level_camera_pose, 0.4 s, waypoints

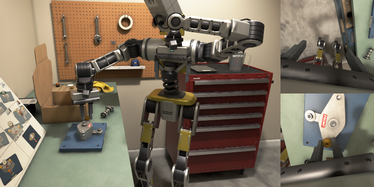R -229 398 883, 0 100 0, -87 0 -49, 23. L 126 205 843, 0 100 0, -93 0 38, 110. Base. Camera 472, 0 31 95, 100 -1 0
R443599471500600500413500451023 L531551461500600500407500538110 B500500500

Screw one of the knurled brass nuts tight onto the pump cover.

R443599471500600500424500435038
